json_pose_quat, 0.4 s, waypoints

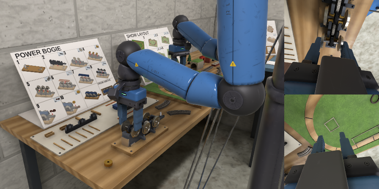R 305 -400 117, 0 0 -100, -64 -77 0, 40. L 323 144 82, 0 0 -100, -96 28 0, 51. Base. Camera 33 772 460, 34 -86 -37, -93 -37 0
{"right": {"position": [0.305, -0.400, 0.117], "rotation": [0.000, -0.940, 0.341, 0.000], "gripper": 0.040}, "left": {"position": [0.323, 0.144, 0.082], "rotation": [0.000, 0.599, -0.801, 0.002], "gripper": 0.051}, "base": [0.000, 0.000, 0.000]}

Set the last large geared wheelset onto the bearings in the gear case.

{"left": {"position": [0.321, 0.145, 0.079], "rotation": [-0.003, 0.602, -0.798, 0.007], "gripper": 0.041}}
